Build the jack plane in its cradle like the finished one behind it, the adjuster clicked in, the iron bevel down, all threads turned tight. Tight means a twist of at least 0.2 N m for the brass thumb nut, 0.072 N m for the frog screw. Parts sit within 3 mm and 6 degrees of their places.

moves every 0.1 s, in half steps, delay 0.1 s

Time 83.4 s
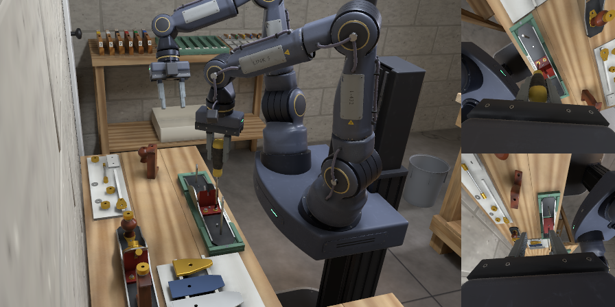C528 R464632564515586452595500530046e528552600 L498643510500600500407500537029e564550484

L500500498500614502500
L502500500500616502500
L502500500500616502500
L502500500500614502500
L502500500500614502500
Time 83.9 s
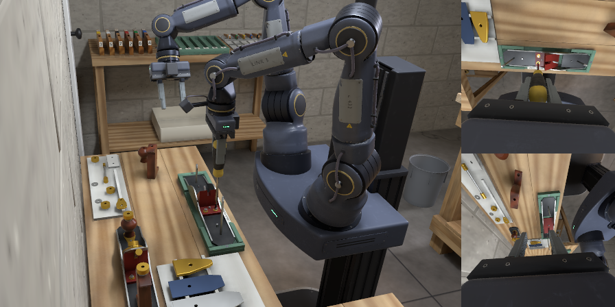C528 R464632564515587452595500530046e528552600 L498643510500600500483500599029e562551479

L502500500500614502500
L502500500500612502500
L502500500500612502500
L502500500500616502500
L502500499500614500500e498502491
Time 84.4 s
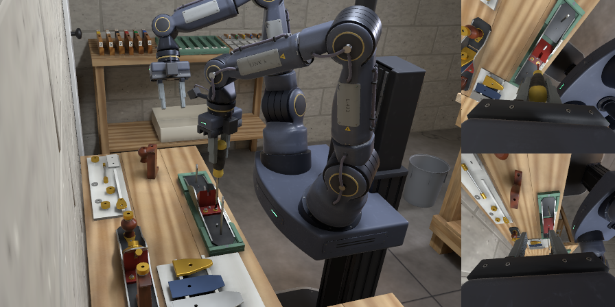C528 R464632564515587452595500530046e528552600 L498643510500600500576500565029e561552475

L502500499502616500500
L502500500502612500500
L502500500500614502500
L504500501500614502500
L502500499502616500500
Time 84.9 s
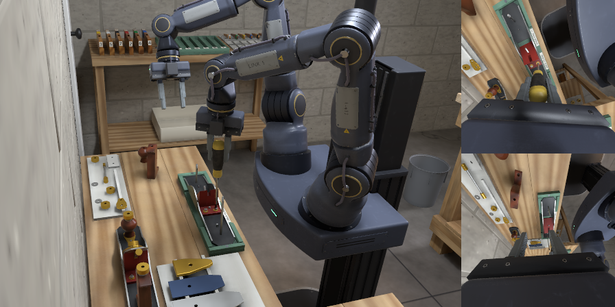C528 R464632564515587452595500530046e528552600 L498643510500600500596500471029e559553472

L502500499502614500500
L502500499500614500500
L504500501500614500500
L502500499500612500500
L502500499500606500500
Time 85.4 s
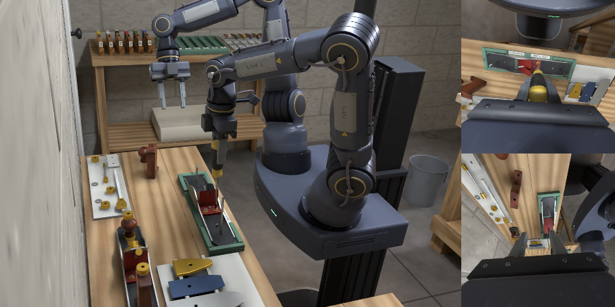C528 R464632564515587452595500530046e528552600 L499643510500600500524500403029e558554468

L502500499500570500500
L502500499500526500500
hold
hold
L502494500498492500500
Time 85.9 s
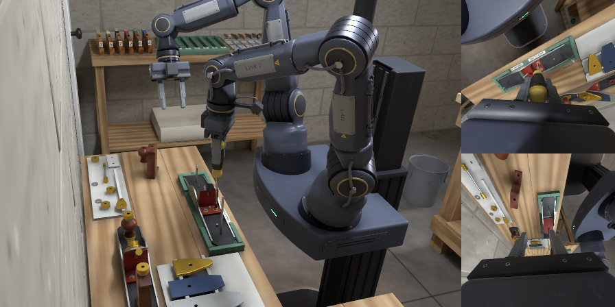C528 R464632564515587452595500530046e528552600 L499643510500600501473501404029e557555466

L502490500500484500500
L502488499500480500500
L502490499500474500500
L502492500500446500500
L502496500500412500500e509494516
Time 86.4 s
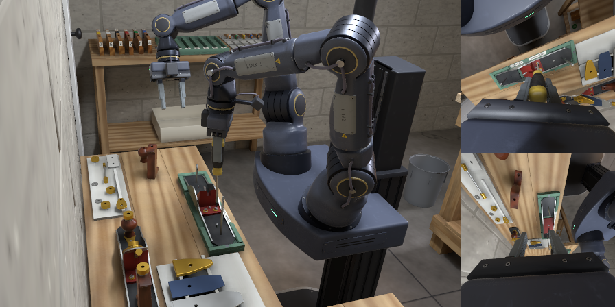C528 R465632564515587452595500530046e528552600 L499641510500600500487500401029e558555466

L502498500500394500500
L501498502500392500500
L502498500500390500500
L502498500500390500500
L502500500500392500500
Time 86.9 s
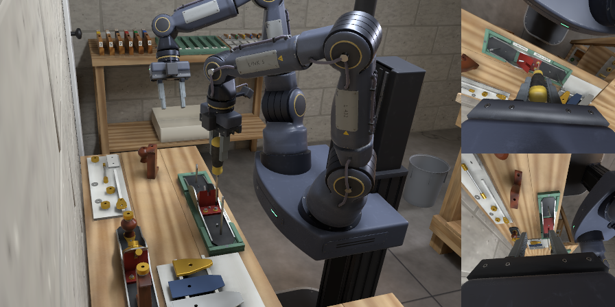C528 R464632564515587452595500530046e528553600 L498641510500600501569500428029e560553470

L502500500500390500500
L502498500500390500500
L502498500500388500500
L502498500500390500500
L500498498500388500500
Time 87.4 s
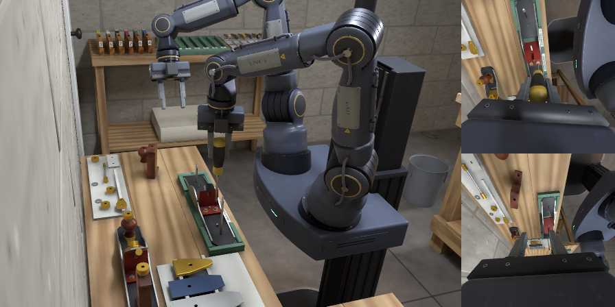C528 R464632564515587452595500530046e528553600 L498641510500600501599500516029e561553472

L500498498500388500500
L502498499500390500500
L502500500500390500500
L502500500500390500500e506496520
L502498499500390500500
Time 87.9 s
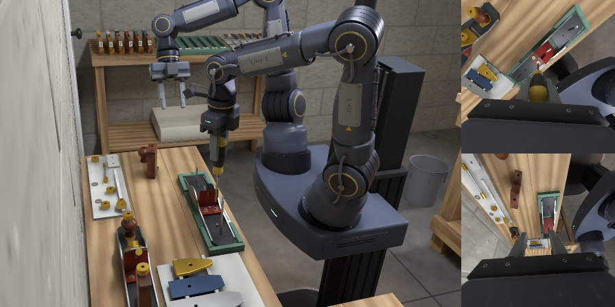C528 R464632564515587452595500530046e528553600 L498641510499600500541500591029e562552475

L502498499500390500500
L502498499500392500500
L502498499500392500500
L502498499500390500500
L504498499500388500500
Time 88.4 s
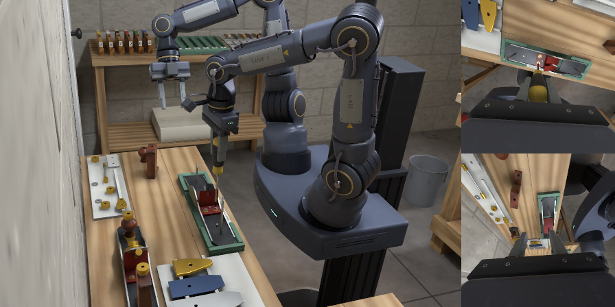C528 R464632564515587452595500530046e528553600 L498641510500600499447500585029e563551480

L504498501502390500500
L504500499500392500500
L502500499500390500500e507496524
L502498499500390500500
L504498501500390502500
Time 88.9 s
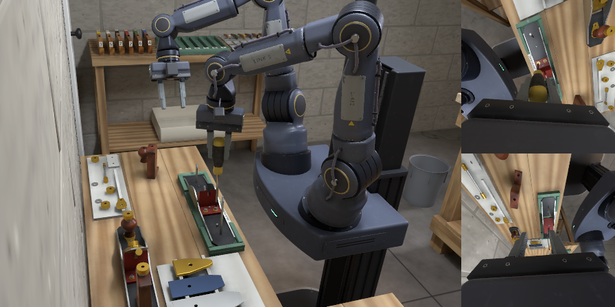C528 R464632564515587452595500530046e528553600 L498641510501600500400501502029e565550484

L504498499500390500500
L502498500500392500500
L502498500500392500500
L502500500500410500500e511500542
L504500499500428500500e516502573
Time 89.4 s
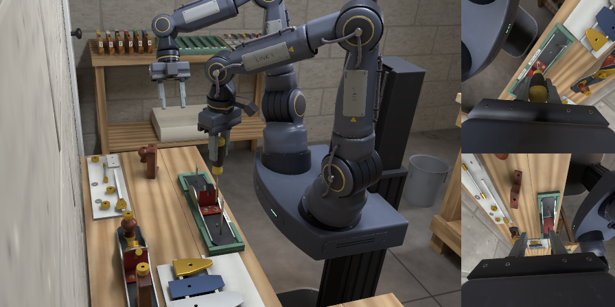C528 R464632564515587452595500530046e528552600 L499641510500600500443500418029e567550490

L504500501498438500500e521510612
L502498500498452501500e517518613
L500500500500474502500e509516576
L500504498
L503510497e495508521
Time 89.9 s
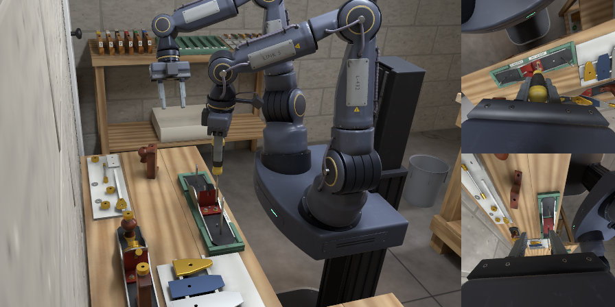C528 R465632564515587452595500530046e528552600 L499641510500600500488500401029e571552512

L503510497e495508519
hold
L504500499500500500500
hold
hold
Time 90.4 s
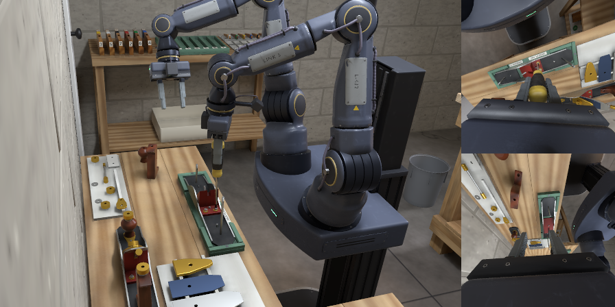C528 R464632564515587452595500530046e528553600 L499643510500600500489500401029e570553515

L502500499500544500500e498500500
L502500499500590500500
L502500499500610500500
L503500497500610500500
L503500497500612500500
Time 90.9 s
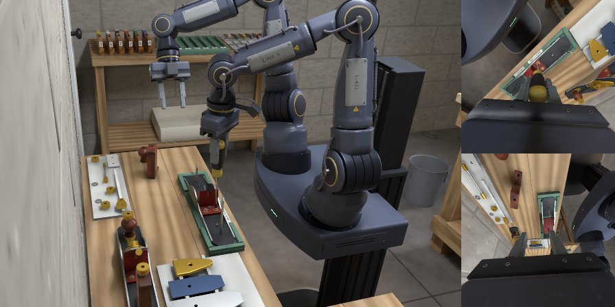C528 R464632564515587452595500530046e528553600 L499643510500600500442500419029e570552510

L502500499500612500500
L500500498500614500500
L500500498500610500500
L500500498500610500500
L502500499500612502500
